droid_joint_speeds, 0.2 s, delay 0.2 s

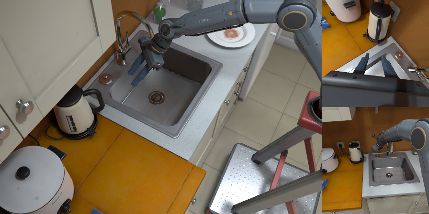R joints -9 33 88 -144 -34 -61, 764 214 1133, 41 40 -82, 70 -71 0, 48. Torso joints 732. Camera 279 930 2189, 25 -50 -83, -89 -46 1

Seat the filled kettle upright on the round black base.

done
